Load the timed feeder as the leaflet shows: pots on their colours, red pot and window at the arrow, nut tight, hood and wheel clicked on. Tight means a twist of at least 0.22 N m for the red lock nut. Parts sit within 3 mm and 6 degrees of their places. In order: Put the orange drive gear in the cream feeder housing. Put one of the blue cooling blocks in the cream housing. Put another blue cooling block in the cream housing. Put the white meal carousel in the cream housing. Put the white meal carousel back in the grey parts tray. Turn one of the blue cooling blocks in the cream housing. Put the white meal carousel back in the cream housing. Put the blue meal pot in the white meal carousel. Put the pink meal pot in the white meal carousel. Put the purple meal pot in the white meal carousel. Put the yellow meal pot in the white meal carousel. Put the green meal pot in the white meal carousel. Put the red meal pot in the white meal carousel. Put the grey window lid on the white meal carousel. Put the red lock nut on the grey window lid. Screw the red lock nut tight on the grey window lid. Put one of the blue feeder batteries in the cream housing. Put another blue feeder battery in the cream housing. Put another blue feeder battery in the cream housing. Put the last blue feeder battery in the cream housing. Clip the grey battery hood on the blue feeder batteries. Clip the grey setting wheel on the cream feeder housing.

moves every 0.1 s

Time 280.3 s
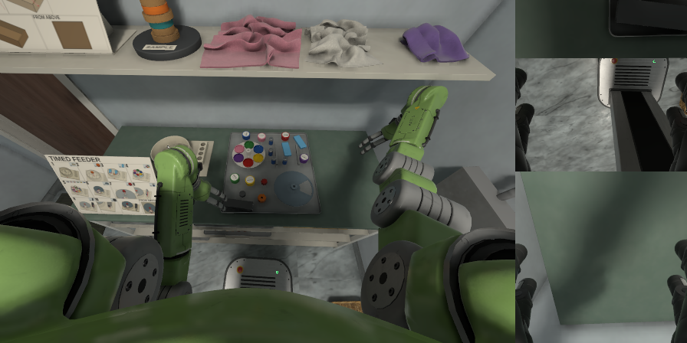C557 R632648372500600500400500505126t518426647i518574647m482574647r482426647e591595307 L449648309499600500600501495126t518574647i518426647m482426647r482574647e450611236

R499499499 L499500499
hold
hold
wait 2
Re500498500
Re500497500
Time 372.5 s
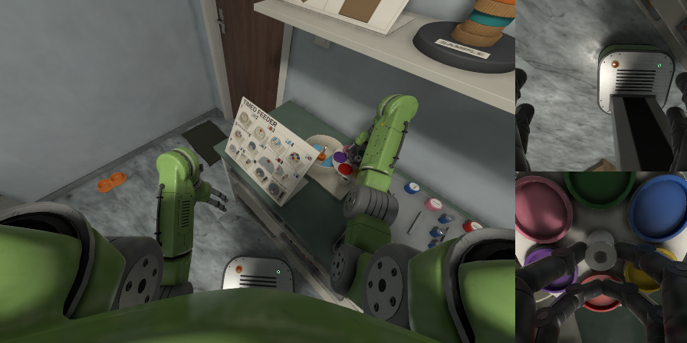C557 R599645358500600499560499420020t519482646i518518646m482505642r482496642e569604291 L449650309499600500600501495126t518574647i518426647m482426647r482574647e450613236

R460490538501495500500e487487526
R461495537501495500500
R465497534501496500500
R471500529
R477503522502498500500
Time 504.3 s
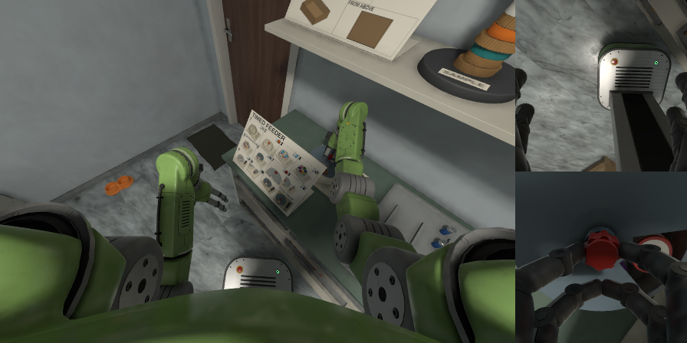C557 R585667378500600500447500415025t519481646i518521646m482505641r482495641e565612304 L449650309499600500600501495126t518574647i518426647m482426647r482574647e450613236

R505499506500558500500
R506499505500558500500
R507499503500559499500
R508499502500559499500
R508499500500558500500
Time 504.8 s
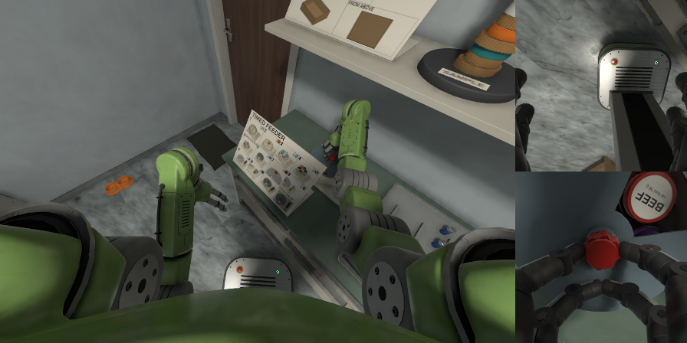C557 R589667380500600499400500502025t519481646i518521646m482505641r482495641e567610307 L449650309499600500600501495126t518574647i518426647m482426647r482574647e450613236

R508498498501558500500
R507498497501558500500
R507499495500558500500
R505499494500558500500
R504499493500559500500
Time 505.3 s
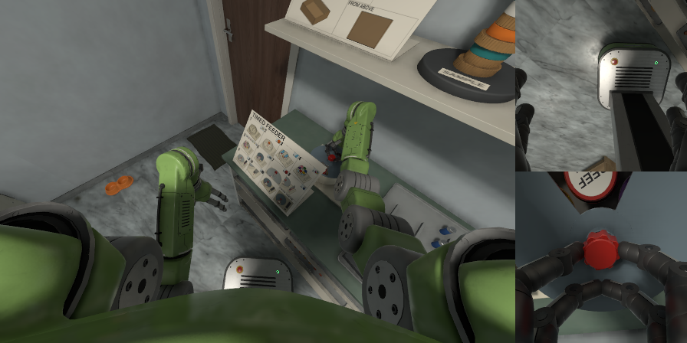C557 R593667378500600500450500587025t519480646i518521646m482505641r482495641e569612306 L449650309499600500600501495126t518574647i518426647m482426647r482574647e450613237

R503499492500559500500
R501499491500559500500
R499499491500558500500
R498499491500558500500
R496499492500559500500
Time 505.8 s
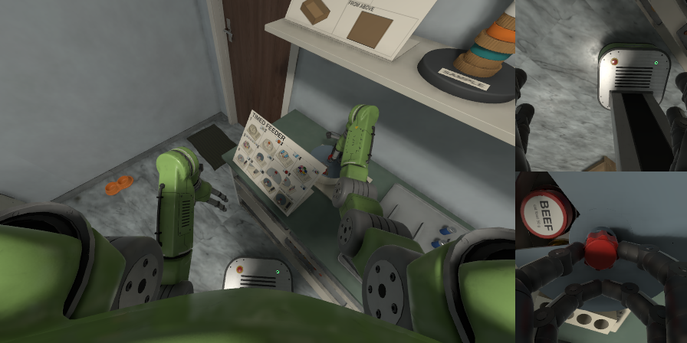C557 R593667374499600500550500587025t519480646i518521646m482505641r482495641e569616302 L449650309499600500600501495126t518574647i518426647m482426647r482574647e450613237

R495499493500555499500
R496499496500535499500
R499499498500514500500
R500499499i501462479
hold
Rt500522491i501470487m500483491r500517491
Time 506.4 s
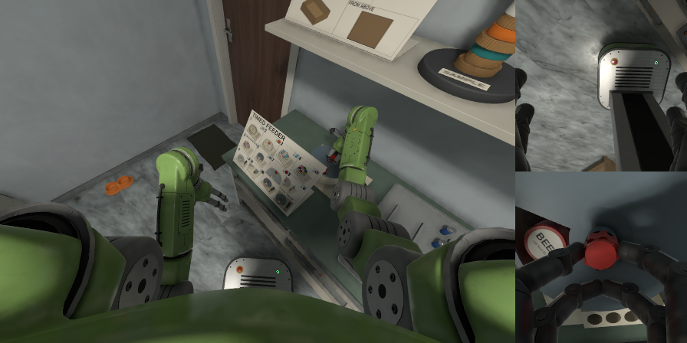C557 R591667372500600500581500559025t519480646i518521646m482505641r482495641e568618300 L449650309499600500600501495126t518574647i518426647m482426647r482574647e450613236

Rt500508498i500489497m500494498r500506498
Rt500499500i500500501m500501500r500499500
Rt500499500i500501500
Rt500499499i500502499m500501499r500499499
Rt500499499i500502499m500502499r500498499
Rt500495499i500505499m500508501r500492501
Rt500492500i500507500m500516504r500484504
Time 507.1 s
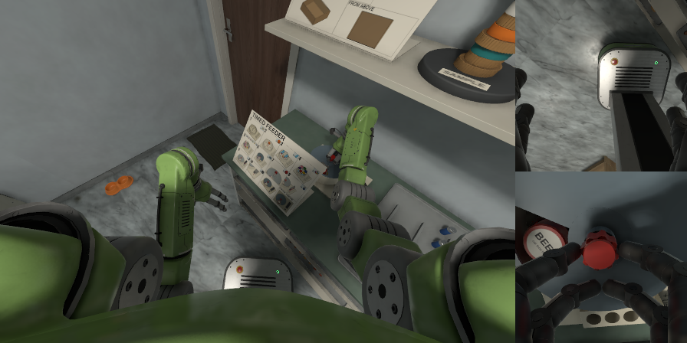C557 R591667372500600500581500559034t519475646i518524646m482510641r482491641e568618300 L449650309499600500600501495126t518574647i518426647m482426647r482574647e450613236

Rt500494500i500504500m500516504r500483504
Rt500499500m500512503r500487503
R500499499500497500500i500501501m500507502r500492502
R502499502500477500500m500504501
R504499505500455500500t500501501
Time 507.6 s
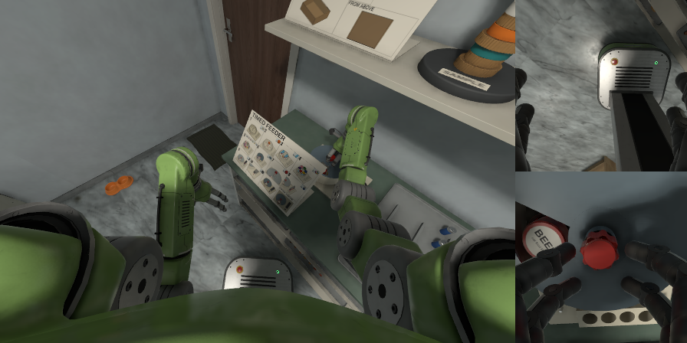C557 R592667373500600500573500568043t519471646i518529647m482527646r482472646e568618301 L449650309499600500600501495126t518574647i518426647m482426647r482574647e450613236

R504498507500442500500
R503498507500440500500m500501500
R501499507501440500500
R499499508501440500500
R497499508500440500500
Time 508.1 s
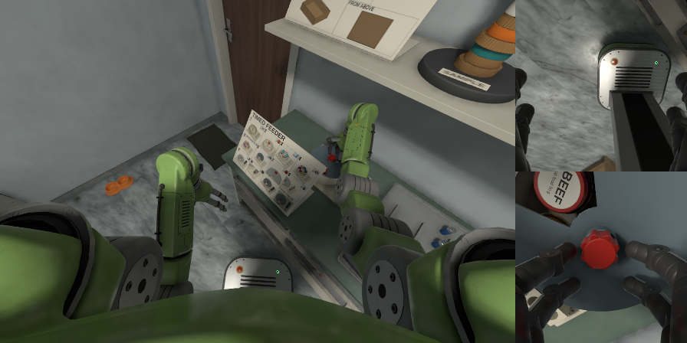C557 R593667377500600500477500597042t519471647i518529647m482528646r482472647e569613304 L449650309499600500600501495126t518574647i518426647m482426647r482574647e450613236

R495498507500440500500
R493499506500440500500
R492499504501440500500
R491499502501440500500
R491499501500440500500
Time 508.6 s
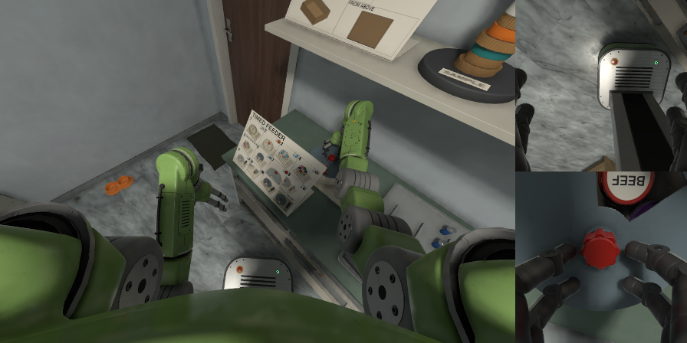C557 R590667380500600500404500526042t519471647i518529647m482529646r482472647e568610306 L449650309499600500600501495126t518574647i518426647m482426647r482574647e450613236

R491499499500440500500
R490499497500440500500
R491499495500440500500
R492499494500440500500
R494499492500440500500
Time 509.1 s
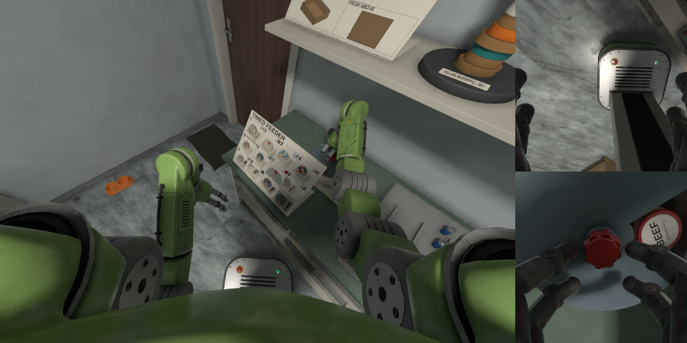C557 R586667379500600500431500428042t519471647i518529647m482529646r482472647e566610305 L449650309499600500600501495126t518574647i518426647m482426647r482574647e450613236

R495499490500440500500
R497499490500440500500
R499500490500440500500
R501499490500440500500
R502499491500444500500e501502493
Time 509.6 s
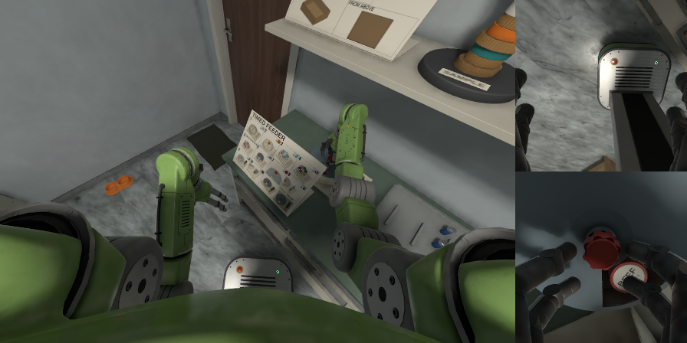C557 R585667375500600500530500405042t519471647i518529647m482529646r482472647e564612301 L449650309499600500600501495126t518574647i518426647m482426647r482574647e450613236

R502499494500464500500e501502496
R501500497500485500500e501501499
hold
hold
Rt500504500i500497500m500498501r500503500
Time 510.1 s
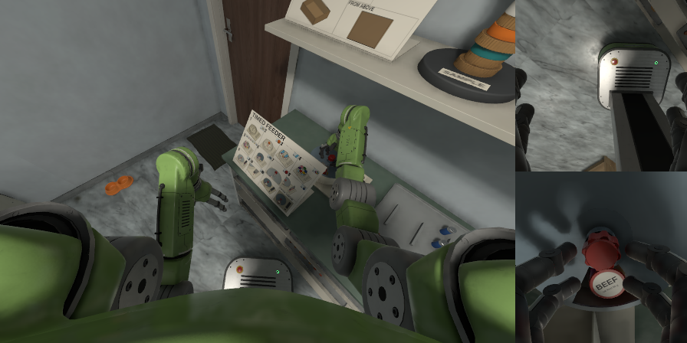C557 R585667373500600500559500420042t519471647i518529647m482529646r482472647e565612299 L449650309499600500600501495126t518574647i518426647m482426647r482574647e450613236

Rt500509500i500491500m500493501r500508500
Rt500513500i500488500m500489500r500512500
Rt500506500i500489500m500489500r500510500
Rt500501499i500500499m500494500r500505500
Rt500505498i500495498m500499499
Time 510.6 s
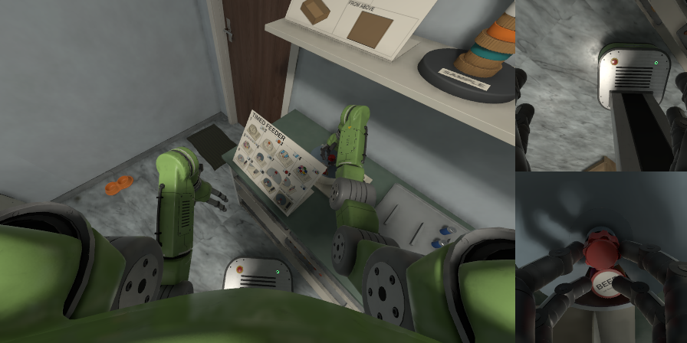C557 R585667374500600500559500419029t519479648i518523648m482517647r482483647e565612299 L449650309499600500600501495126t518574647i518426647m482426647r482574647e450613236

Rt500515495i500481493m500487494r500514494
Rt500524490i500468486m500474487r500527486
R499499499500504500500t500531485i500458478m500467481r500533480
R498499502500523500500t500529486i500460479m500478487r500522487
R497499505500543500500t500527487i500463481m500481489r500519489
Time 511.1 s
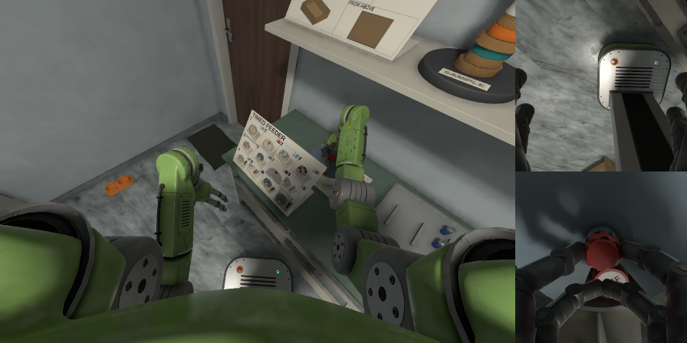C557 R585667374500600500549500413025t519481647i518522647m482506641r482496641e564612300 L449650309499600500600501495126t518574647i518426647m482426647r482574647e450613236

R498498507500554500500t500525489i500465483m500483491r500517491
R499499507500557500500t500524490i500466485m500484492r500515492
R501499507500557500500t500523490i500467485m500485492
R502499507500557500500t500522490i500468486m500486493r500514493
R504499506500557500500t500522491i500469487m500487494r500513494
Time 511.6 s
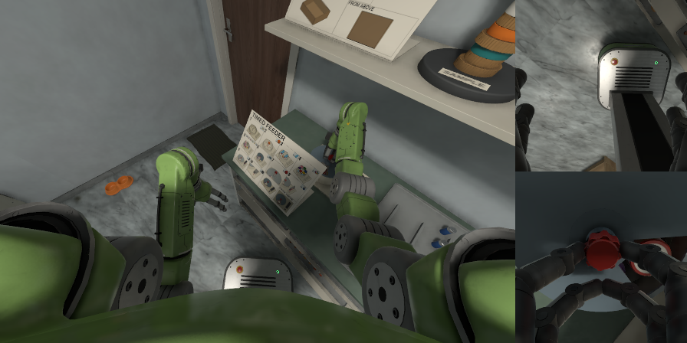C557 R585667378500600499454499411025t519481647i518522647m482506642r482495642e565611304 L449650309499600500600501495126t518574647i518426647m482426647r482574647e450613236

R505499505500557499500t500521491i500470487r500512494
R506499504500557499500
R506499503501557500500i500471488m500488494
R507499501501557500500t500520492r500511494
R507499500500556500500m500489494
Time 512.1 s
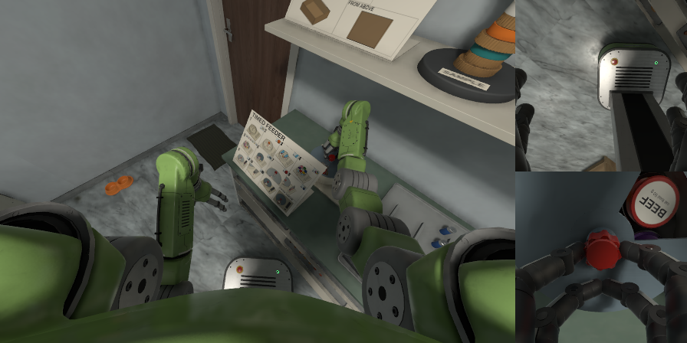C557 R589667380500600500400500493025t519481647i518522647m482506642r482495642e567610306 L449650309499600500600501495126t518574647i518426647m482426647r482574647e450613236

R507499498500556500500i500472488
R507498497500557500500
R506499495500557500500
R505499495500556500500
R504498495501549499500
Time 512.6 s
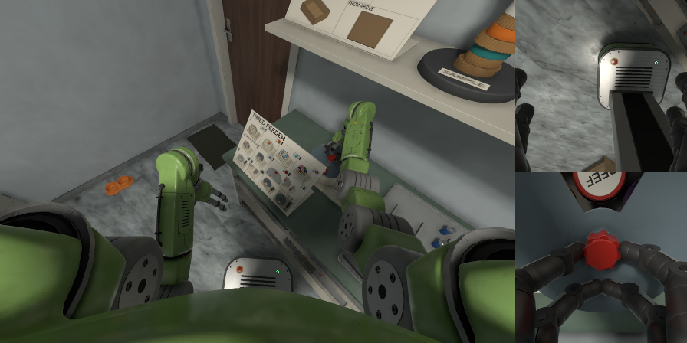C557 R592667379499600499440500580026t519480647i518522647m482506642r482495642e569611306 L449650309499600500600501495126t518574647i518426647m482426647r482574647e450613237

R503498495500540499500
R502498495500536500500i500474489m500490495r500510495
R501499495500536500500
R501498495501536500500
R500498495501536499500
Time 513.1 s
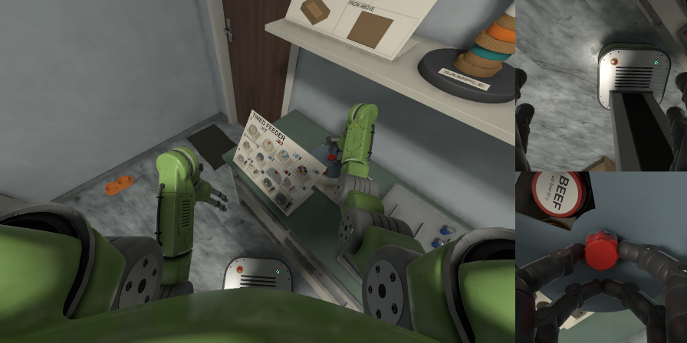C557 R593667376499600500502501600025t517480647i518521647m482506642r482495642e569614304 L449650309499600500600501495126t518574647i518426647m482426647r482574647e450613237

R500498495500536499500
R499498495500533500500
R499499497500522500500
R500499499501510500500
Rt503520492i499475490
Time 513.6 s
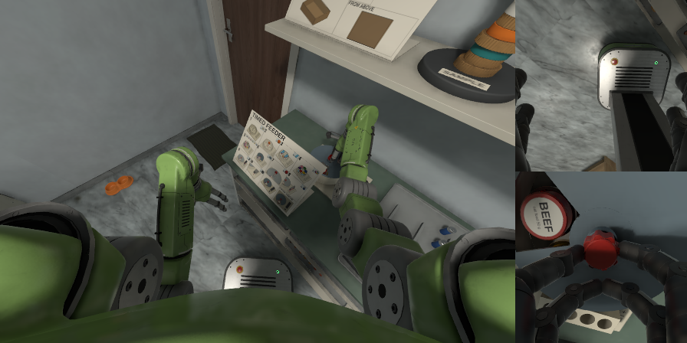C557 R593667374500600500543500590026t516480647i518521647m482506642r482495642e569616302 L449650309499600500600501495126t518574647i518426647m482426647r482574647e450613237

Ri499475490m500491495r500509495
Rt502515494i499481493m500493496r500507496
Rt501505498i500493498m500497499r500502499
Rt500499500i500501500m500500501r500499500
Rm500501500r500499500
Rt500499500i500502500m500502500r500499500
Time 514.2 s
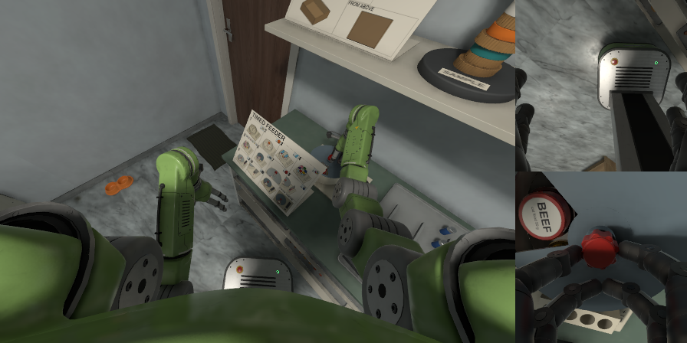C557 R593667374500600500544500590030t515477648i518523647m482507643r482493643e569616302 L449650309499600500600501495126t518574647i518426647m482426647r482574647e450613236

Rt500499500i500503500m500502500r500498500
R499499499t501496499i500506500m500508501r500492501
Rt502492499i500509500m500516503r500483503
Rt502494499i500506500m500516503r500483503
Rt502498499i500501499m500512502r500487502
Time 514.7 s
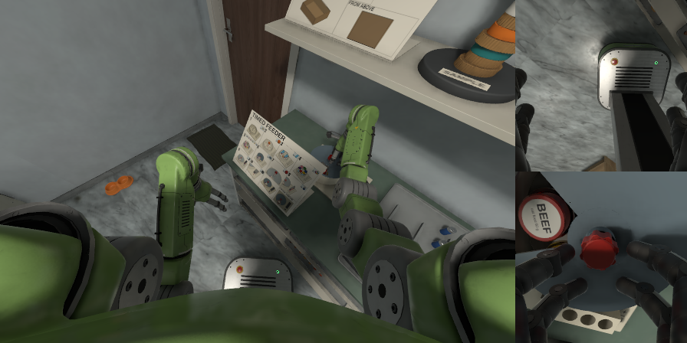C557 R593667374500600500545500589046t517469647i518531647m482523646r482477645e569616302 L449650309499600500600501495126t518574647i518426647m482426647r482574647e450613236

R500497498t501501500i500498500m500507501
R501489497r500496501
R503482495500499499500t500501500i500499500
R513482486499495499500
R524488475499492498500
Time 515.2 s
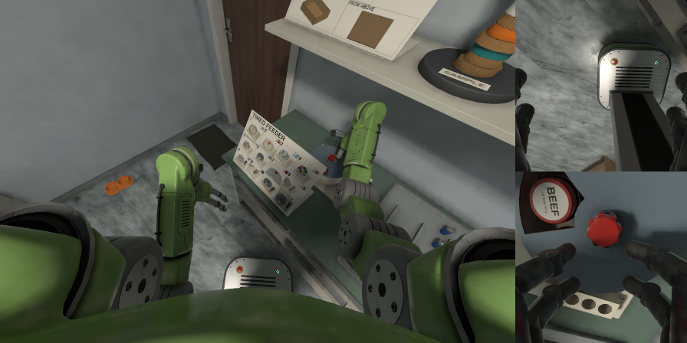C557 R597661370501600500541500591042t518471647i518529647m482528646r482472646e570616301 L449650309499600500600501495126t518574647i518426647m482426647r482574647e450613236

R534496466498489498500m500501500
R539502461498488497500
R541505459498487497500
R540506458499487497500
R540505459499488496500
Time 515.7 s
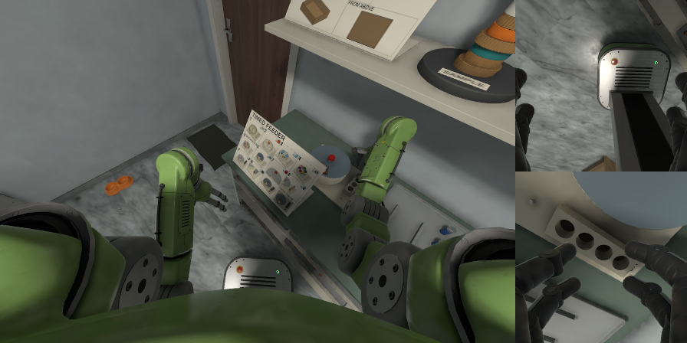C557 R617663351506600499520499598042t518471646i518529647m482529646r482472646e575622289 L449650309499600500600501495126t518574647i518426647m482426647r482574647e450613236

R540505459499488496500
R541504459499488496500
R541504459499488496500
R540505459499489496500
R540505459499489496500
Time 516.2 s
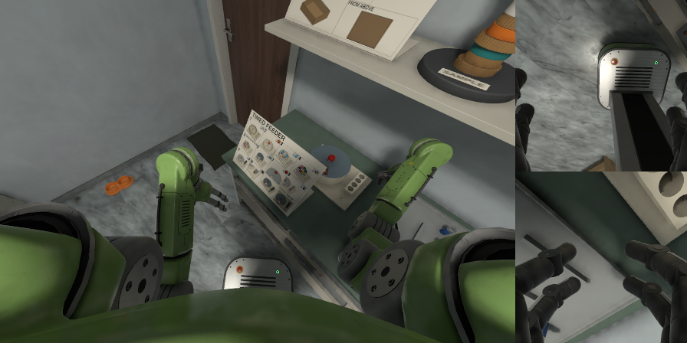C557 R638666330512599501499500600042t518471646i518529647m482529646r482472646e580626277 L449650309499600500600501495126t518574647i518426647m482426647r482574647e450613237

R540505459499489496500
R540504459500488496500
R540504459500488496500
R540505459500488496500
R540505459501488496500
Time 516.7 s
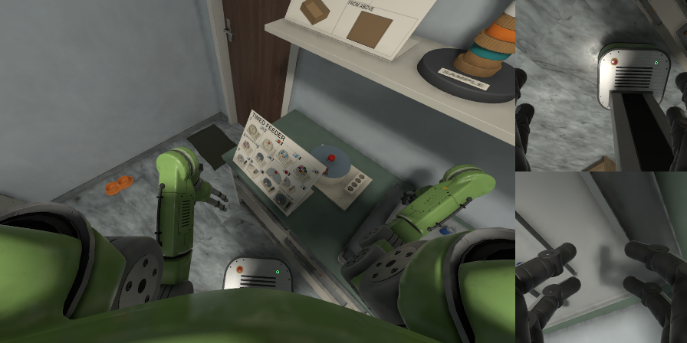C557 R660669310518598504477500597042t518471646i518529647m482529646r482472646e586628268 L449650309499600500600501495126t518574647i518426647m482426647r482574647e450613237

R539504459501488496500
R540503459501487496500
R539504459501487497500
R536503462501488496500
R531504467501489497500
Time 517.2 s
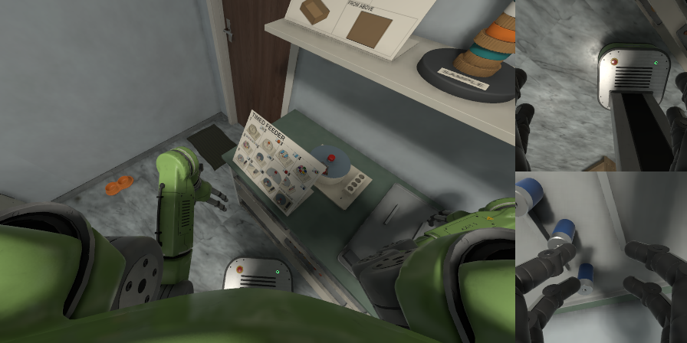C557 R680671290521597510456500590042t518471646i518529647m482529646r482472646e595626260 L449650309499600500600501495126t518574647i518426647m482426647r482574647e450613237

R524505474501491497500
R518506481501494498500
R509504490
R502500496500499499500
hold
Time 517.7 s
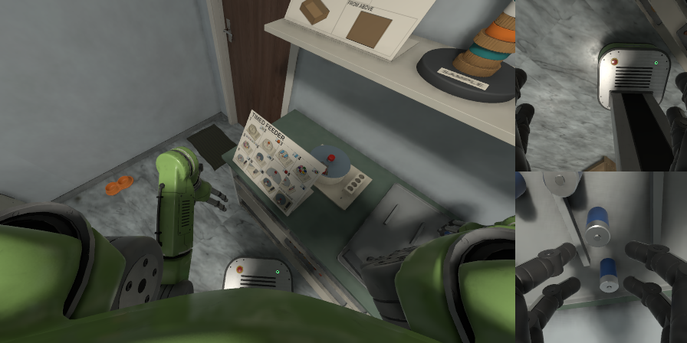C557 R687674284522597513449500586042t518471646i518529647m482529646r482472646e599624256 L449650309499600500600501495126t518574647i518426647m482426647r482574647e449613237

hold
hold
hold
R500505498
R501511497
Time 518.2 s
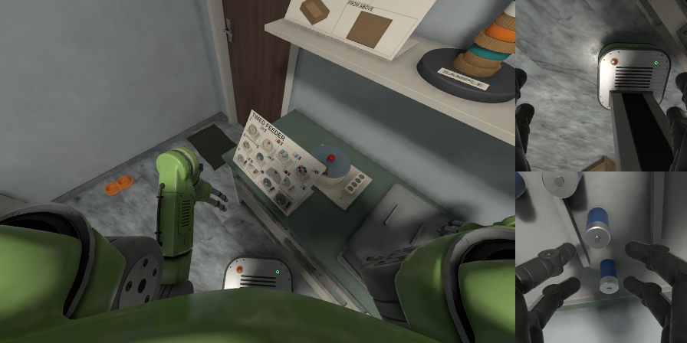C557 R687675284522597513449500586042t518471646i518529647m482529646r482472646e599624256 L449650309499600500600501495126t518574647i518426647m482426647r482574647e450613237

R501514497
R500513499
R499510499
R499506499
hold
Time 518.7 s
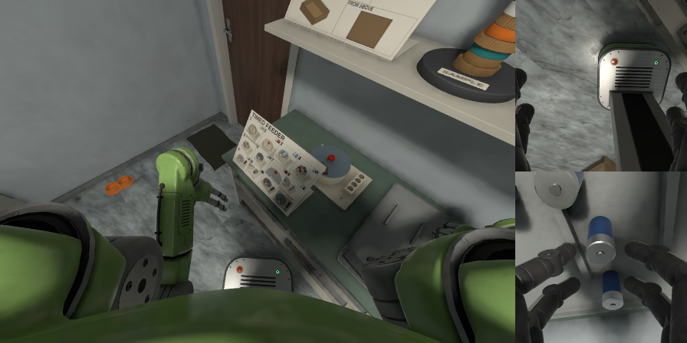C557 R687681283522597513449500586042t518471646i518529647m482529646r482472646e599625256 L449650309499600500600501495126t518574647i518426647m482426647r482574647e450613237

hold
hold
R499500499t500505500i500494500m500495500r500505500
Rt500511500i500489500m500489500r500511500
R499500500t500512500i500488500m500489500r500512500
Rt500512500i500488500m500489500r500512500
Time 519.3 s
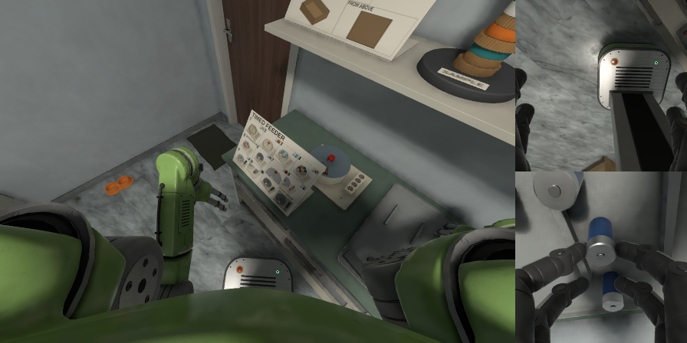C557 R687681283522597513449500586023t518481647i518519647m482519646r482482647e599625256 L449650309499600500600501495126t518574647i518426647m482426647r482574647e450613237

Rt500502499i500496499m500496499r500504499
Rt500510495i500484493m500487494r500512494
R498499500t500518491i500472486m500478489r500522488
R496493502t500522489i500469483m500476487r500524486
R491487505t500524489i500468483m500482490r500518490
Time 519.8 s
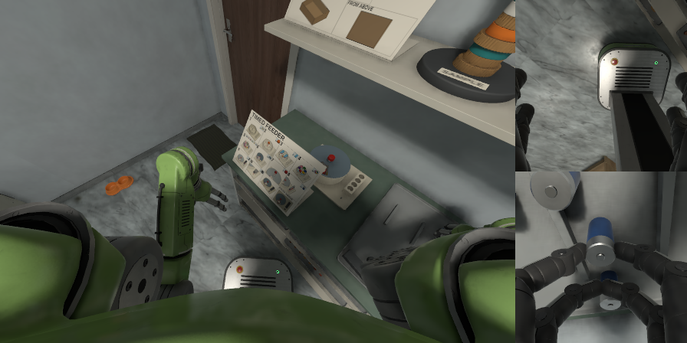C557 R686680284522597513449500586019t518483646i518517646m482506641r482495641e598625256 L449650309499600500600501495126t518574647i518426647m482426647r482574647e449613237

R483484512i500468484m500483491
R475483519t500523490r500517491
R467484525500499500500
R461485530
R458487533500498500500
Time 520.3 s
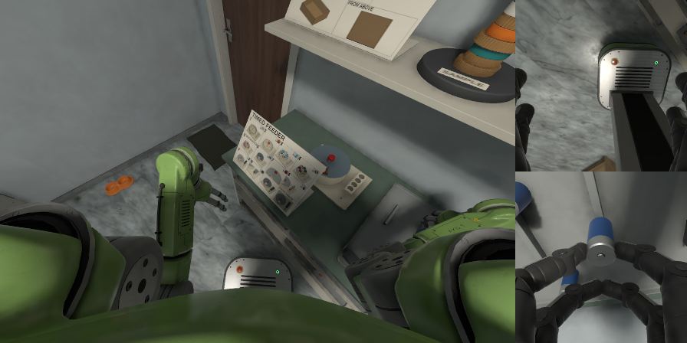C557 R671672296523596513448500586019t518483646i518518646m482506641r482495641e589630258 L449650309499600500600501495126t518574647i518426647m482426647r482574647e450613237

R456488534500497501500
R456489534500497501500
R457490534500497501500
R456490534500497501500
R456489534500496500500
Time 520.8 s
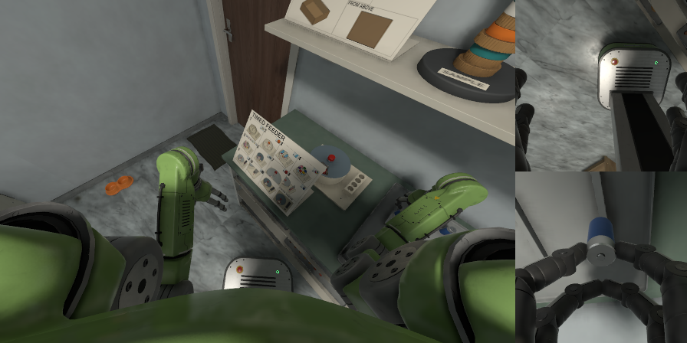C557 R649667313522597514444501583019t518483646i518518646m482506641r482495641e578633262 L449650309499600500600501495126t518574647i518426647m482426647r482574647e450613237

R456489534500495500500
R456489534500495501500
R457489534501496501500
R458489532501495501500
R461490529500495501500
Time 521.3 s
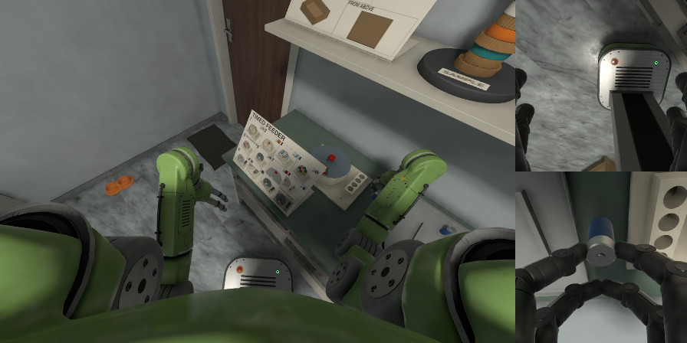C557 R627662331520597516437500578019t518483646i518518646m482506641r482495641e570633267 L449650309499600500600501495126t518574647i518426647m482426647r482574647e450613237

R466492526500496500500
R473496521500497500500
R480499515501498501500
R489500507
hold
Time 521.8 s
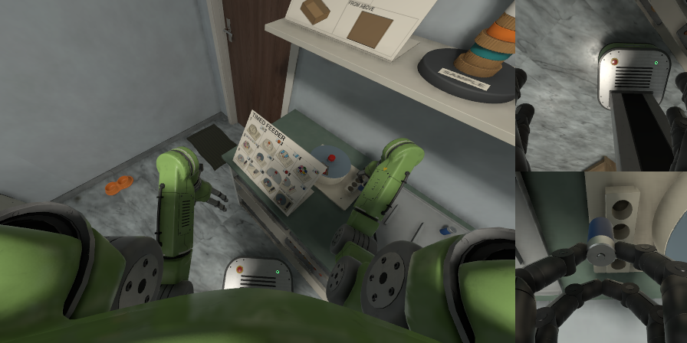C557 R617661339520597517434500575019t518483646i518518646m482506641r482495641e567633270 L449650309499600500600501495126t518574647i518426647m482426647r482574647e450613237

hold
R500499499
R499500500500499500500
R494505505
R489510510
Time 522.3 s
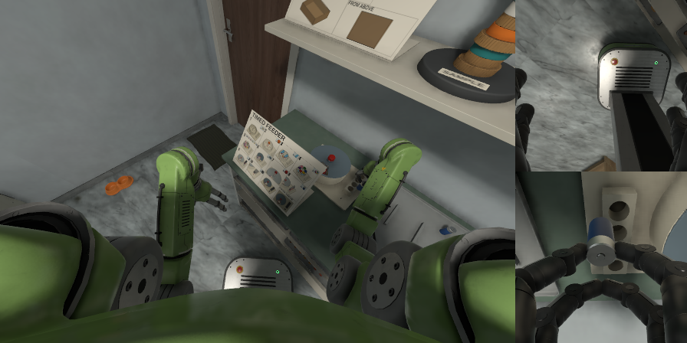C557 R615662341519597517434500575019t518483646i518518646m482506641r482495641e566633270 L449650309499600500600501495126t518574647i518426647m482426647r482574647e450613237

R488513511500500499500
R490513508501500499500
R494513505
R496512502
R498509500
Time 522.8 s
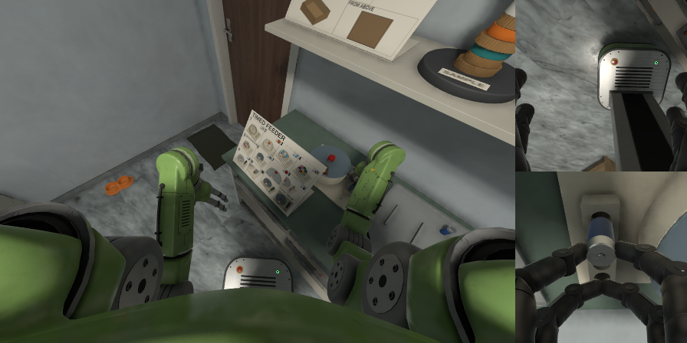C557 R612669344520596518434500575019t518483646i518518646m482506641r482495641e564635270 L449650309499600500600501495126t518574647i518426647m482426647r482574647e450613237

R499507499
R500506499
R500506499
R500504499
hold
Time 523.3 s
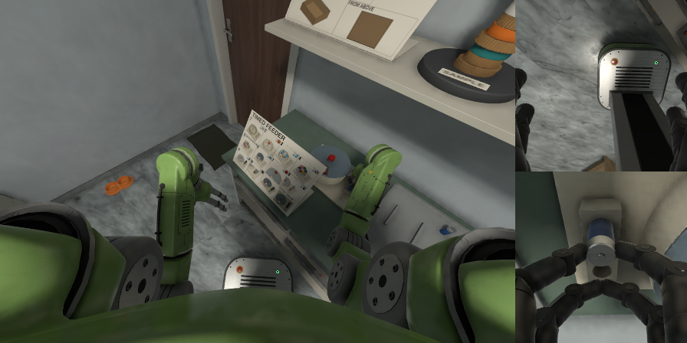C557 R612673344520596518434500575019t518483646i518518646m482506641r482495641e564636269 L449650309499600500600501495126t518574647i518426647m482426647r482574647e450613237

hold
hold
R499504499
R499509499
R499512499
R500511499
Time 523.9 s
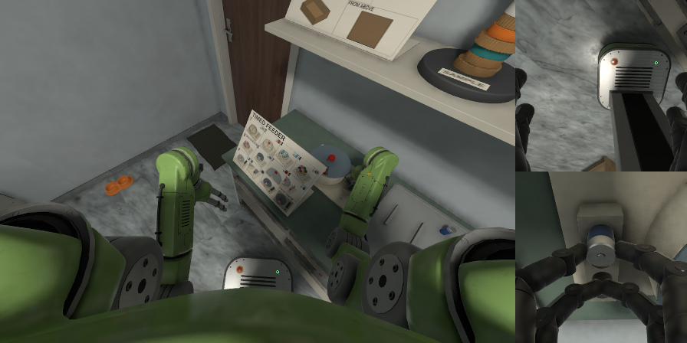C557 R612677344520596518434500575019t518483646i518518646m482506641r482495641e563636269 L449650309499600500600501495126t518574647i518426647m482426647r482574647e450613237

R499509499
R500505499
R500502499
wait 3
R499499499
Rt500512496i500482493m500491496r500509496
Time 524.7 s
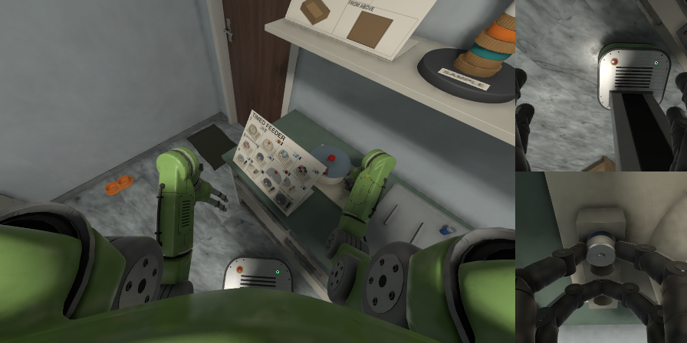C557 R612679344520596518434500575019t518483646i518518646m482506641r482495641e563637268 L449650309499600500600501495126t518574647i518426647m482426647r482574647e450613237

Rt500501500i500499500m500499500r500501500
Rt500499500i500501500m500501500r500499500
Rt500499500i500501500m500501500r500499500
Rt500498499i500501499m500502499r500498499
Ri500502500m500502500r500498500
Rt500491500i500509500m500513503r500487503
